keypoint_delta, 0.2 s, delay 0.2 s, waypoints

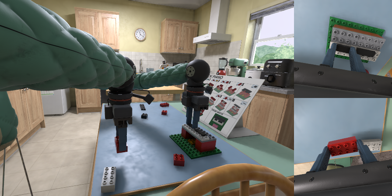R -73 228 401, 0 100 0, 31 0 -95, 63. L 190 225 545, 0 100 1, 31 1 -95, 31. Camera 309, 1 22 97, 100 -3 0

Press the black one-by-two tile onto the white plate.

R501501499502499491496499510 L500502501491499528509499471
